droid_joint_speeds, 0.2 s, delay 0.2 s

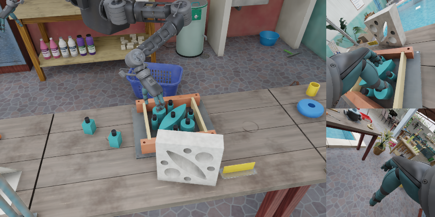R joints 10 138 -45 124 -35 10 157, 390 -514 1064, 0 0 -100, 100 0 0, 96, tips 15 -12 123, 21 106 124, 4 106 125, -13 107 122. L joints 82 127 -98 124 47 -79 100, 217 681 997, 0 2 -100, 7 -100 -2, 61, tips 15 -9 124, 24 -85 126, 6 -85 125, -10 -40 66. Torso joints 387. Base. Camera 762 1329 1721, -51 -55 -66, -72 70 -2

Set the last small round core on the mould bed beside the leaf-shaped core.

[0.01, 0.01, 0.00, 0.00, 0.00, 0.01, 0.00, 0.00, 0.000, 0.000, 0.000, 0.000, 0.000, 0.000, 0.000, 0.000, 0.000, 0.000, 0.000, 0.000, 0.01, 0.14, 0.19, 0.20, 0.11, -0.17, -0.05, 0.36, 0.000, 0.000, 0.000, 0.000, 0.000, 0.000, 0.000, 0.000, 0.000, 0.000, 0.000, 0.000, -0.005, 0.000, 0.000, 0.00]
